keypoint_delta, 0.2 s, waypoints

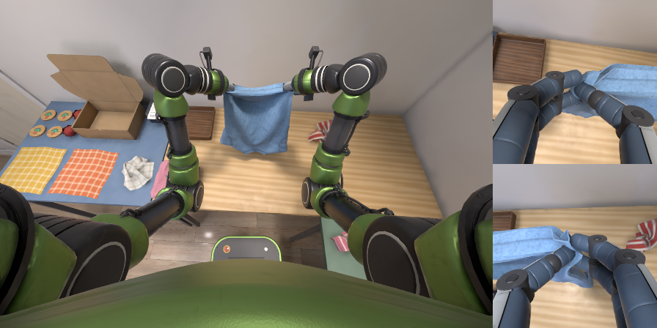R 159 427 490, -6 75 66, 100 5 4, 0, tips 0 -8 145, 12 4 147, -12 4 147. L -85 428 489, 7 75 66, 100 -5 -4, 0, tips 0 8 144, 12 -1 146, -12 -2 146. Base. Head 0 63. Camera 852, 0 89 45, 100 0 0

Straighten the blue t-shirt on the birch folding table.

R500500500t500529482i500477486m500477487 L500500500t500473483i500524486m500521487 B500500500
